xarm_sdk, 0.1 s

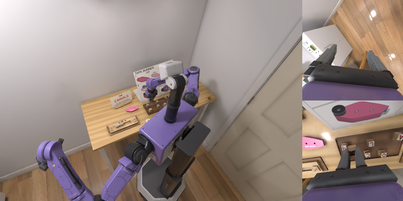R 406 -247 84, 0 0 -100, -33 -94 0, 19. L 359 588 285, 26 31 -91, -88 -32 -36, 94. Base. Camera -181 445 1142, 42 -50 -76, -73 -68 4
right.set_servo_cartesian([405.9, -246.6, 83.7, 179.9, -0.3, -19.1])
right.set_gripper_position(176)
left.set_servo_cartesian([358.8, 588.5, 285.3, -158.5, 10.8, -65.7])
left.set_gripper_position(850)
base.move(0.0, 0.0, 0.0)

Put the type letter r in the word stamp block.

right.set_servo_cartesian([407.4, -242.1, 98.6, 180.7, -4.2, -9.2])
right.set_gripper_position(4)
left.set_servo_cartesian([358.7, 588.5, 285.3, -158.5, 10.8, -65.7])
base.move(-0.1, 0.0, 0.0)
